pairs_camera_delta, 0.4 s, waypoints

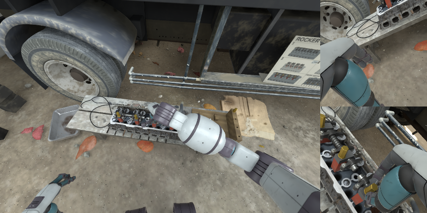R -35 74 759, 1 57 82, -33 -78 54, 6, tips 24 40 152, 25 79 154, 9 56 87. L -431 411 561, 0 57 82, 10 82 -57, 119, tips 21 13 152, 30 -130 154, 6 -130 154. Base. Head -6 55. Camera 1188, 0 -57 -82

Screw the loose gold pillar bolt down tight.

R: position x=+0 y=+0 z=+0 grip=-6 thumb thumb_x=-12 thumb_y=+12 thumb_z=+0 index index_x=+11 index_y=-10 index_z=-1 middle middle_x=+0 middle_y=+0 middle_z=-1 | base forward=+0 left=+0 turn_left=+0.0
